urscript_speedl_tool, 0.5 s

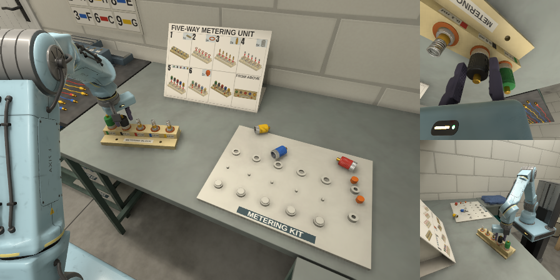R -349 523 635, 0 100 1, -75 1 -66, 37. Base. Camera 599, -4 70 71, 100 5 0

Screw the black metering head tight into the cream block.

speedl(in_tool([0.031, -0.019, 0.002, 0.00, 0.00, -2.09]), a=5)
rq_move(123)
set_base([0.000, 0.000, 0.000])
